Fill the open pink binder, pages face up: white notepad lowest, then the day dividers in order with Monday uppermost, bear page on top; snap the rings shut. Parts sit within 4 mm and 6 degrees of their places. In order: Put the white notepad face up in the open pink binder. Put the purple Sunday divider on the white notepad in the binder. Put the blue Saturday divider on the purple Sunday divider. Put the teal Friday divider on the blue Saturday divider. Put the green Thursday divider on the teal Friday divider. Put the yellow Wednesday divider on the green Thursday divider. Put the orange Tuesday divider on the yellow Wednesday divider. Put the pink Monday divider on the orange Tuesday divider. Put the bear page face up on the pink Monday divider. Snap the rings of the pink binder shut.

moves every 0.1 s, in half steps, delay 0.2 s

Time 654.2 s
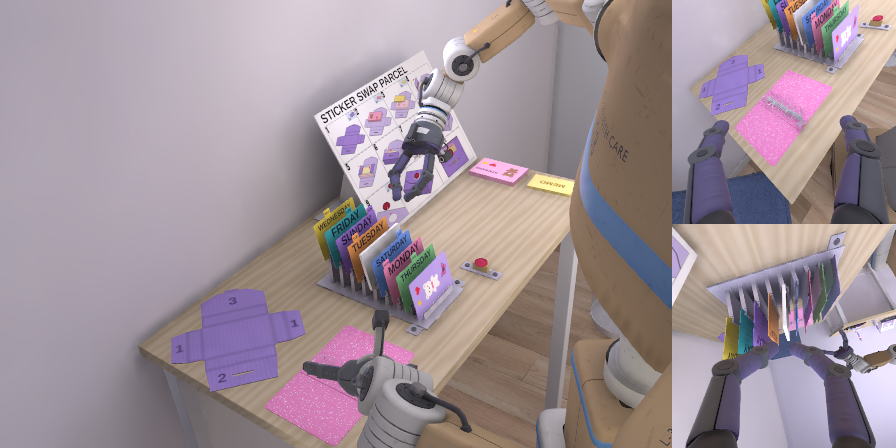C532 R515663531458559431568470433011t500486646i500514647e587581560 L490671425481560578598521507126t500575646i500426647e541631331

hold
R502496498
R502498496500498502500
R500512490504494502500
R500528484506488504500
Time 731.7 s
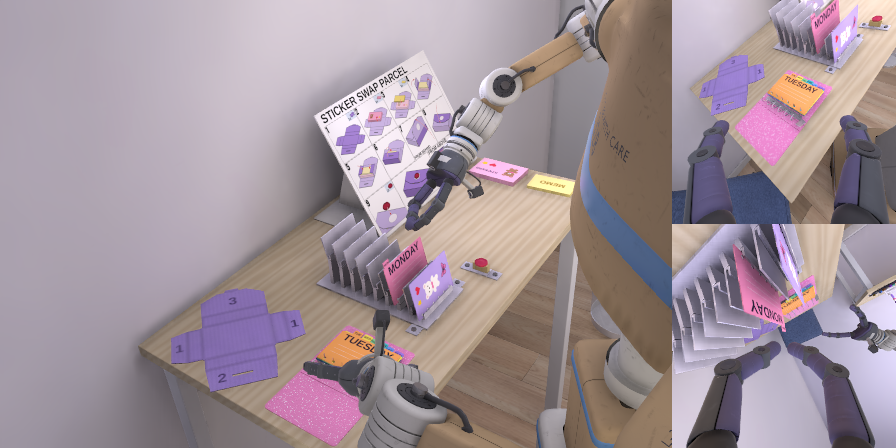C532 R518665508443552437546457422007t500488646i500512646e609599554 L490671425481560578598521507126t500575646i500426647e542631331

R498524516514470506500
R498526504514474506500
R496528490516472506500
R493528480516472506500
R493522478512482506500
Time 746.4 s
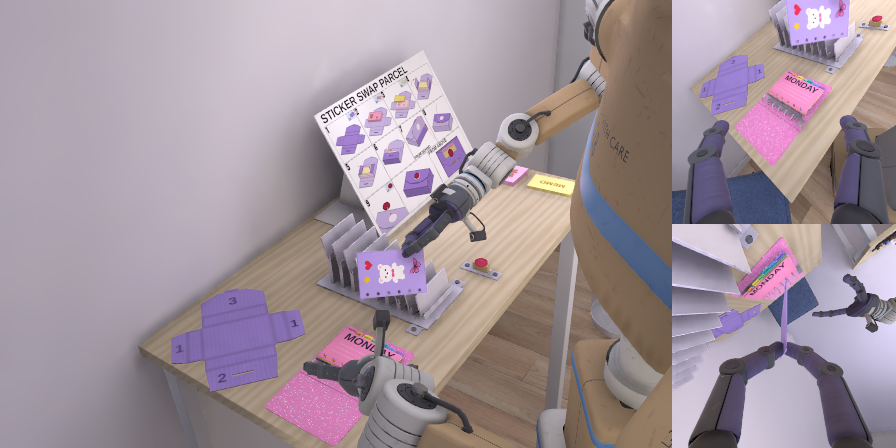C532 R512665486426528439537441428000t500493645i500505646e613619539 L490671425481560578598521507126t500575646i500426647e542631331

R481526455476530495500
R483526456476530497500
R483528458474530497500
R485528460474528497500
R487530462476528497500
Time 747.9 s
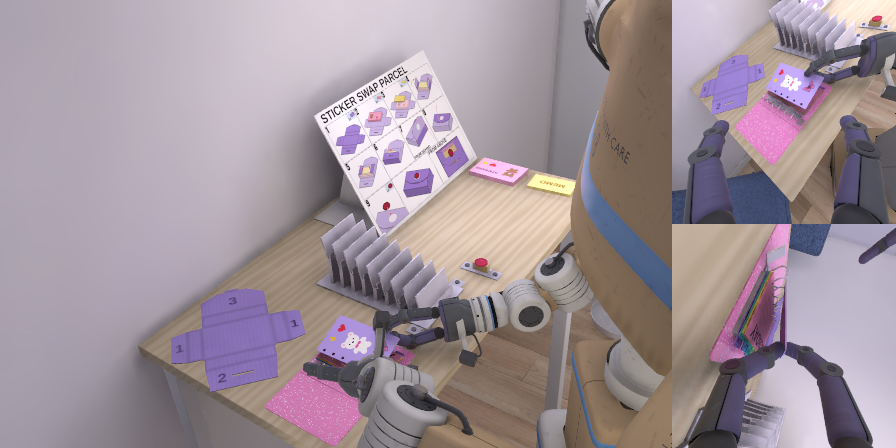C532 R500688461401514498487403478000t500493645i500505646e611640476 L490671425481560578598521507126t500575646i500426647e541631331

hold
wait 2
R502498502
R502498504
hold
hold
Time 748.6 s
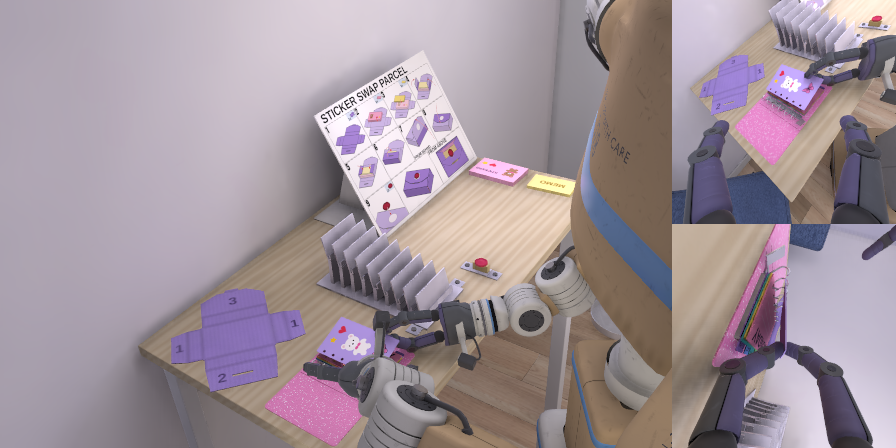C532 R500689461401514500486403479000t500493645i500505646e611640474 L490671425481560578598521507126t500575646i500426647e541631331

hold
R502498500504498504500
R500500502506498506500
R500500502506498502500
R500500500506500498500
R500500498508500496500
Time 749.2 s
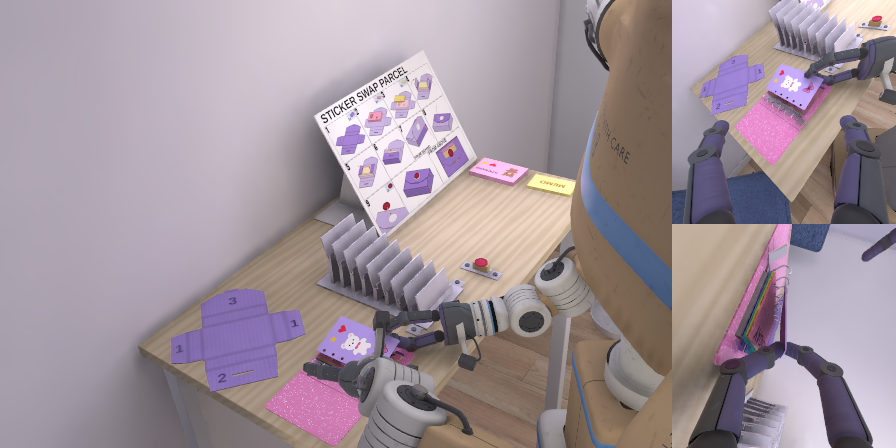C532 R500689461401512499489403477000t500493645i500505646e610641475 L490671425481560578598521507126t500575646i500426647e541631331

R500502498508500494500
R502500498508500494500
R502500500508500494500
hold
R502498500
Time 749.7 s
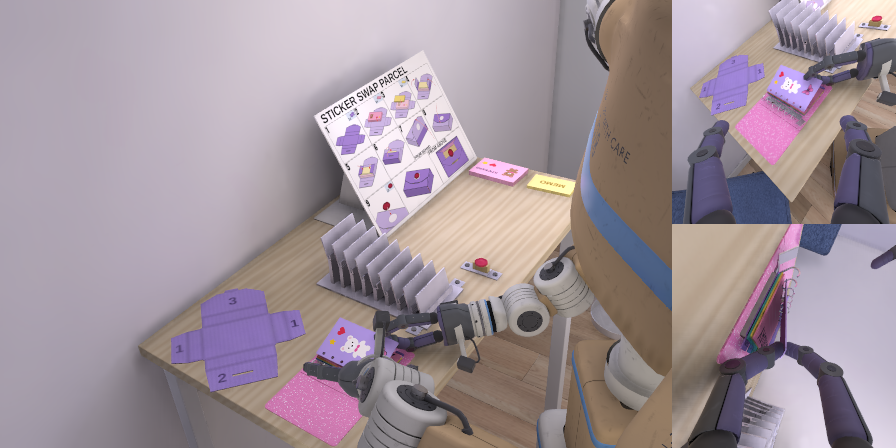C532 R500690461401516500485406470000t500493645i500505646e611640475 L490671425481560578598521507126t500575646i500426647e541631331

hold
hold
R502496500500500498500t500510495i500485493 L494498504498504504500
R500494500500500494500t500503499i500495498 L484500508496506510500
R500496500499500482500t500499500i500501500 L478502511494506516500
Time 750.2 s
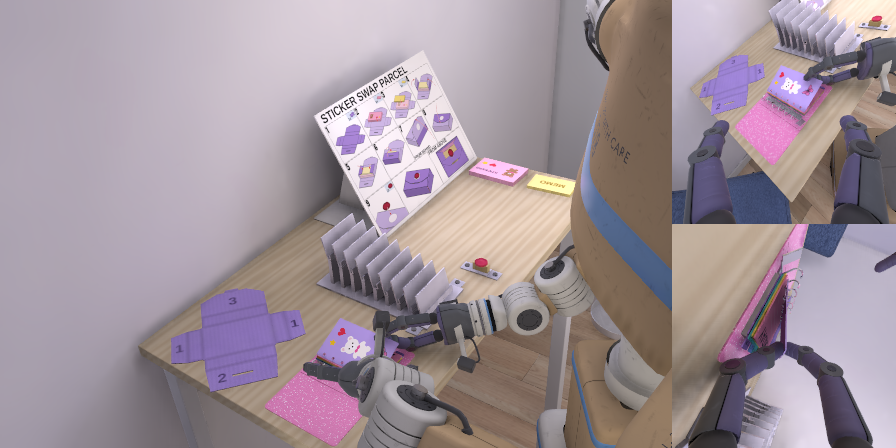C532 R500690461402518500483407468000t500493645i500505646e611640475 L490671425481560578598521507126t500575646i500426647e541631331

R500498500501500470500t500497500i500503500 L476502511493506518500
R506498502501500468500t500497500 L478504511493508518500
R516496506499500468500t500500499i500499500 L478502511493508520500
R524488509499500472500t500494500i500507500 L482504511493508520500
R528478509501500478500t500483500i500518500e522492503 L482504513493508520500
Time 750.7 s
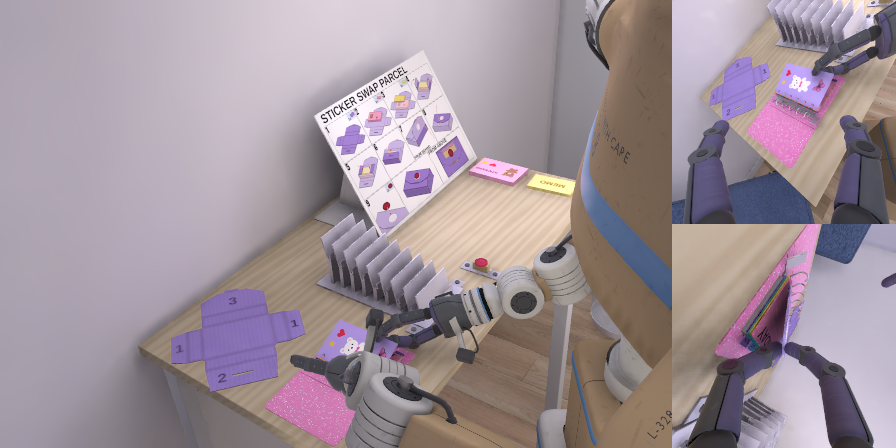C532 R500691461407536500466412468001t500490645i500508646e614639473 L484672427478561576594534500126t500575646i500426647e538629334

R520476505507494478500t500484501e508500516 L484506512493508520500
R508482500513486476500 L486508510493508520500
R502488498515482476500 L488508510493508520500
R502494498517482476500 L490506510495508518500
R504500498517482474500t500499500 L494508510493508520500
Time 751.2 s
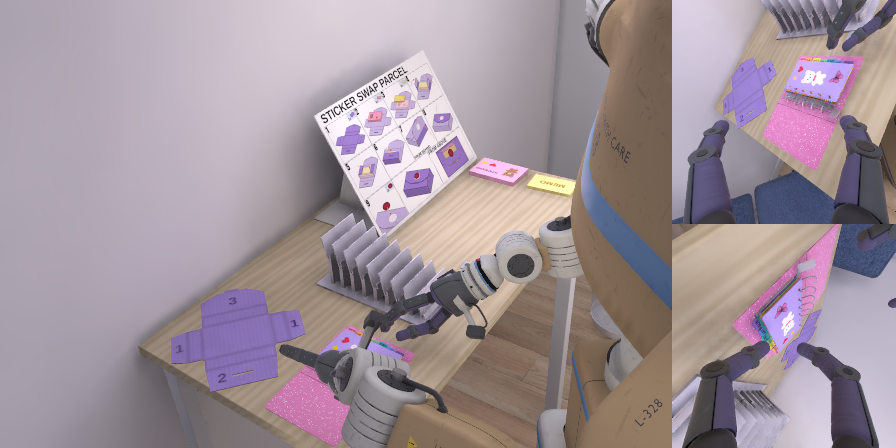C532 R505687462418557498448424462033t500474646i500524646e618638475 L479674430473562574586550489126t500575646i500426647e536628337

R504504496517482474500 L496508510493508520500
R502506498517482474500 L498510510493508518500
R502508498515482474500 L498510510493508518500
R502512496515482474500 L502512510493508520500
R502512496515482474500 L504512510495508520500
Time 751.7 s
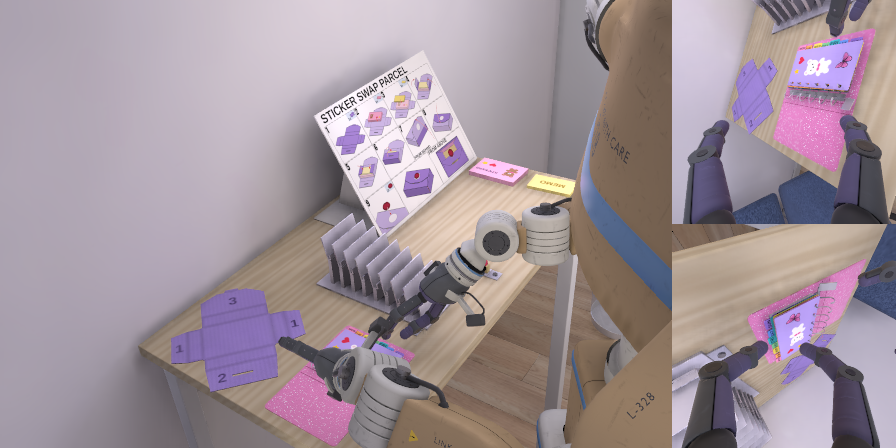C532 R506688461434575496441445441036t500473646i500526646e610640474 L477677433467561572575563479126t500575646i500426647e535628339

R502512496517482474500 L506512510496506514500
R504512496515482476500 L506510510496502508500
R502508500510490486500 L504504506498500504500
L504500504
hold
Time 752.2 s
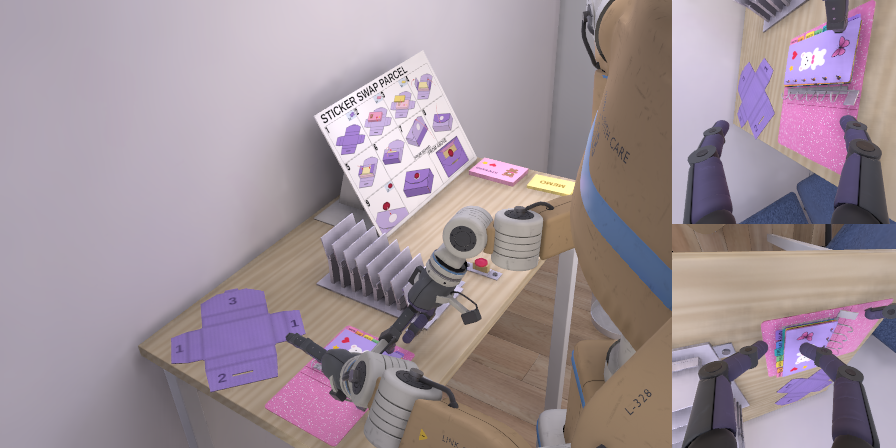C532 R507692460454589498442468425037t500473646i500526646e594643477 L477681435463560571564572472126t500575646i500426647e537630341

hold
hold
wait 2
L502498502
hold
hold
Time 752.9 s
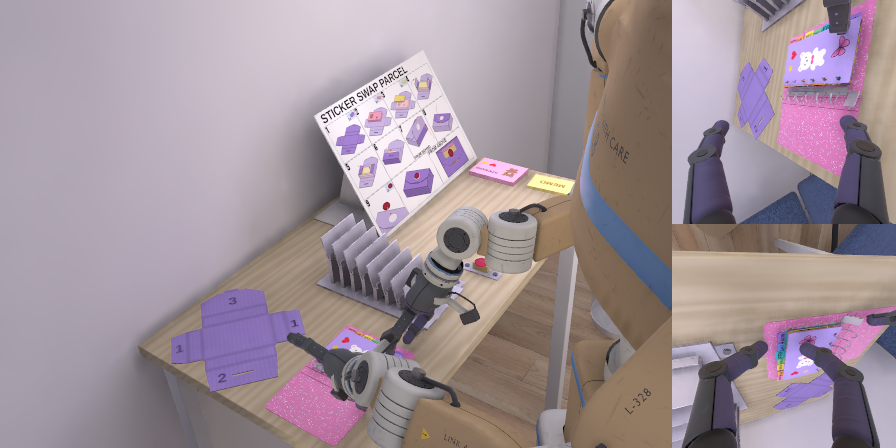C532 R507693460456590499442471424037t500473646i500526646e592643478 L477681436463560571563572472126t500575646i500426647e537630341

hold
R502506500 L506500508
R502514502 L510504514
R504514500 L512506516500502500500
R504512500500500500500 L512502514
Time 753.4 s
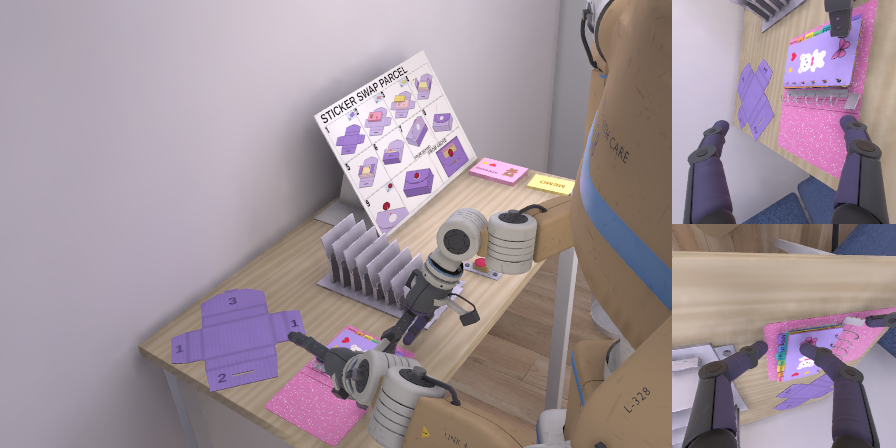C532 R507694460456590499442471424037t500473646i500526646e593643477 L478682437463560571563572472126t500575646i500426647e537630342

R504514498 L510496512
R504516496i500500501 L510490512
R502516494 L510488512
R500516494t500499501 L510486512
R500516492i500500502 L510488514
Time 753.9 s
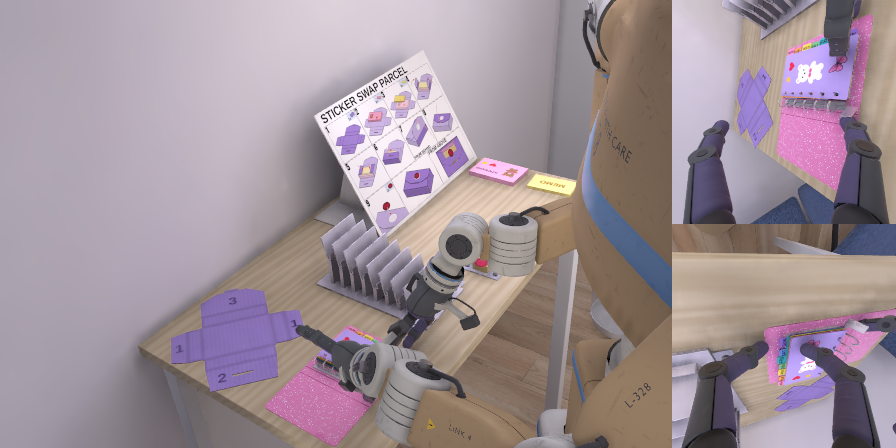C532 R506695460455589499442470424036t500474645i500527645e594642476 L480682440463560571563572471126t500574646i500426647e537631344

R500514490i500501503 L512490514
R498514490t500498501i500503503 L515494518
R498514488t500498501i500505504 L517494520
R498516488i500508504 L519494523
R498516488t500502501i500511505 L519496525
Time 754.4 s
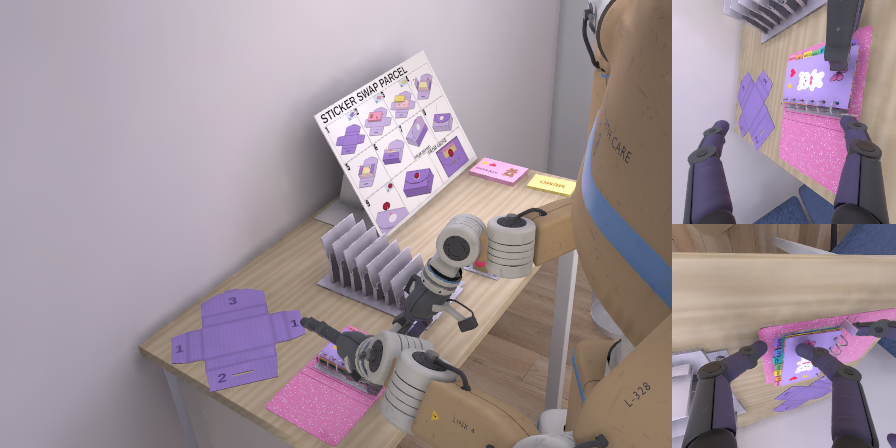C532 R505695459455589499442470424032t500472646i500520644e593642475 L482680442463561570562573470126t500575646i500426647e538631345

Ri500512505 L519496525
Rt500506501i500512504
Rt500507501i500512504
Rt500508500i500513504
Rt500509500 Lt500499501
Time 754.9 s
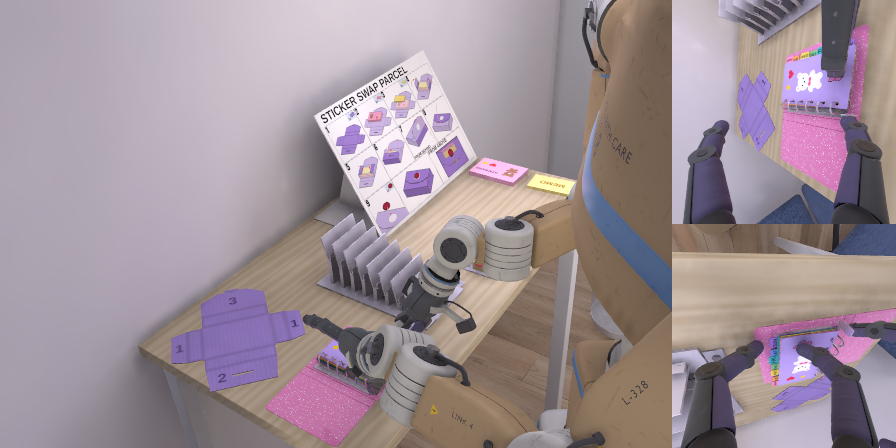C532 R505695458456590500442472424038t500468647i500522646e590642475 L483680443463562569560573467126t500575646i500426647e537631346

Rt500509499i500514503
Rt500510499
Rt500510499i500515504
Rt500511499i500515504 L517496522512494494500t500499500
hold
Rt500512498i500515503 Lt500498500
Ri500516503
Rt500512498
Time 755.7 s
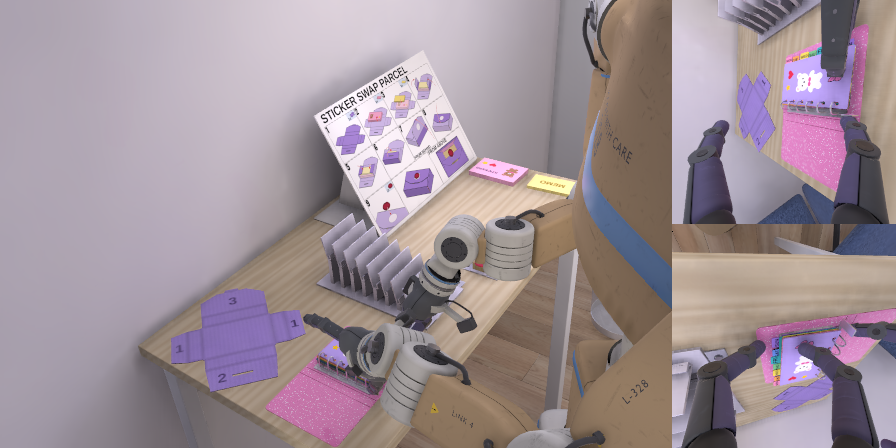C532 R505695458456590500442472424038t500470647i500525646e591642476 L483680443463562569560573466126t500575646i500426647e537631346

Rt500512498i500516504
Rt500513498
Ri500516504
Lt500497501
Rt500513497i500517504
Rt500514497 Lt500497502
hold
hold
Rt500515497i500517504
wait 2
Rt500515496i500518504 Lt500497501
Rt500516496
hold
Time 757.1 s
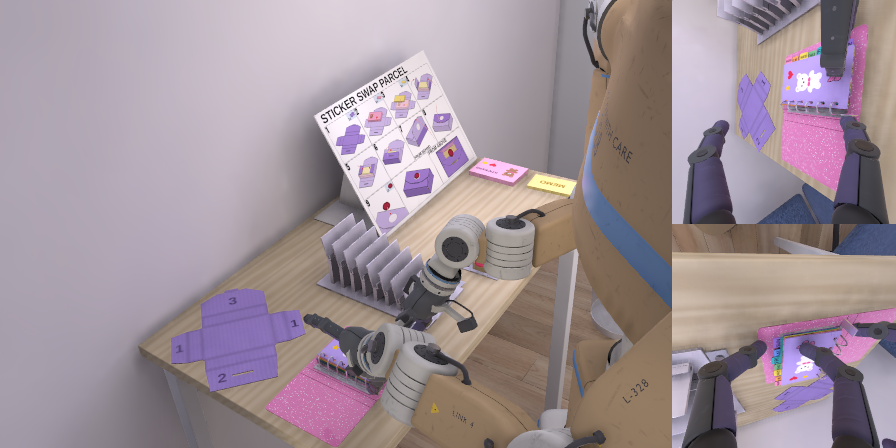C532 R505695459456590500442471424038t500472646i500526646e591642476 L483680443463562569560573466126t500575646i500426647e537631346

hold
Rt500516496
Ri500518504
Rt500517496
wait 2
R498516490i500518504 L510496516
R502516496 L504496508
R506514500i500518504 L498496496
R506508502t500512496i500518503 L490494484
R504494502t500500498i500522501 L489482472t500496501
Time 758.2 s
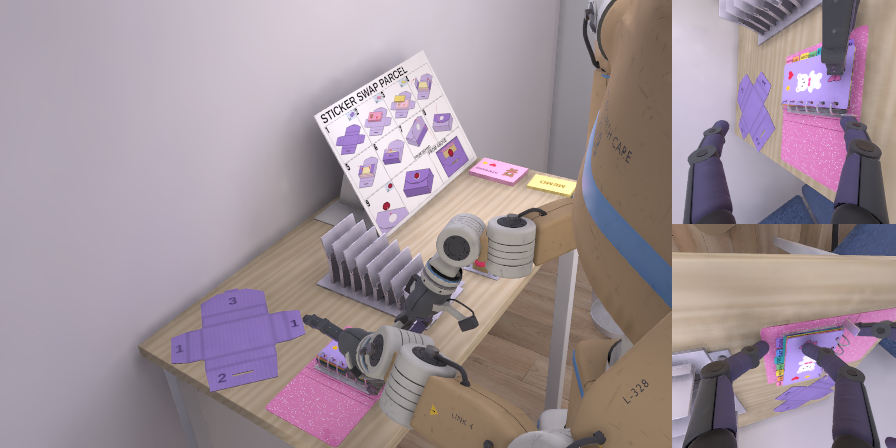C532 R506695459455589499442470424038t500476646i500530647e593642476 L482680442463562570560573467126t500575646i500426647e537631346

R504476504t500485502 L493470460
R506454504t500481503i500500498 L503458452t500501499
R510442500t500485502i500487498e428498570 L511444448t500503499e498486442
R512442494500500500500i500485498e391484619 L513444454e494482446
R516452502e374460642 L511452464e495484460
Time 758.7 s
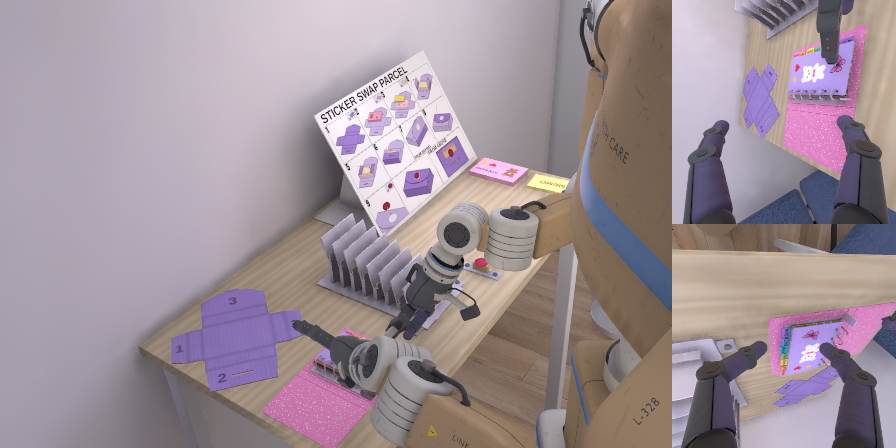C532 R507689460456590499442471424063t500469646i500549648e591643480 L481673433463560571563573471126t500572647i500426647e538630338

R522466515i500495499e391448621 L509462472
R524474517e432456578 L507472482
R520480509500500496500e467472541 L506480488
hold
L504496498
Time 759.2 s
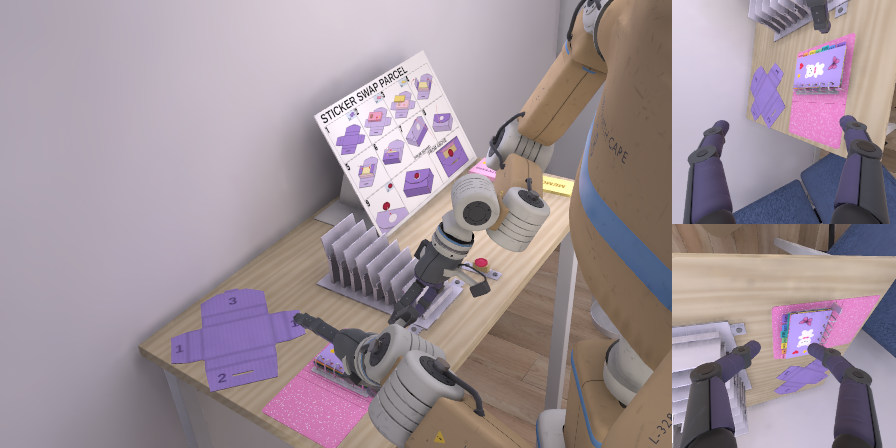C532 R511680462455589499442471424055t500464646i500536646e565634509 L483663425463560571563573472126t500574646i500426647e537627327

R504496498
hold
hold
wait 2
R504496498
hold
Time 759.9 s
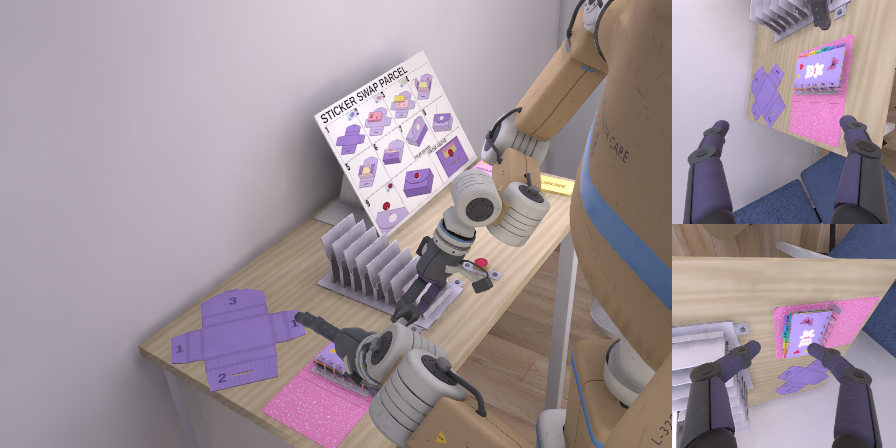C532 R511679462456590499442471424055t500464646i500536646e563632511 L483662424463560571563573472126t500574646i500426647e537626326

hold
hold
hold
hold
hold
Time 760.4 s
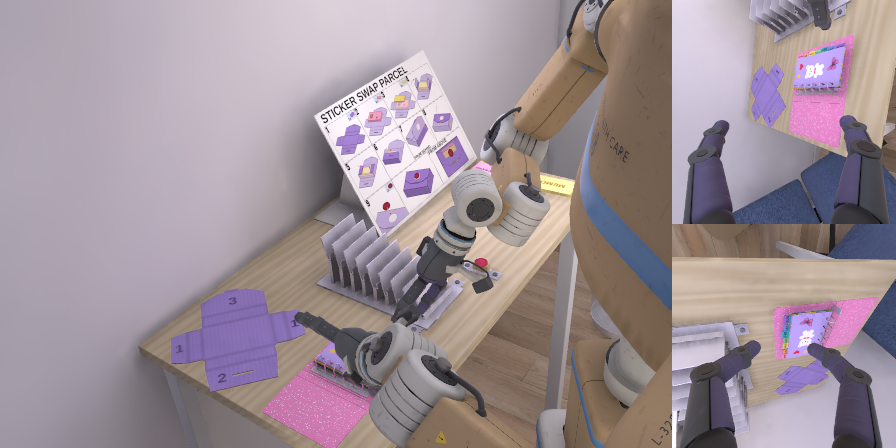C532 R512679461456590499442471424055t500464646i500536646e563632511 L483662424463560571563573472126t500574646i500426647e537626326

hold
hold
hold
hold
hold
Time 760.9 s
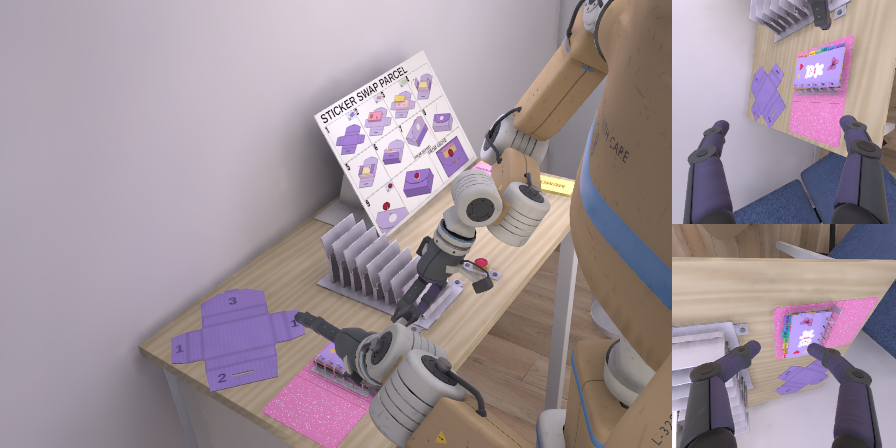C532 R512679461456590499442471424055t500464646i500536646e563632511 L483662424463560571563573472126t500574646i500426647e537626326

done
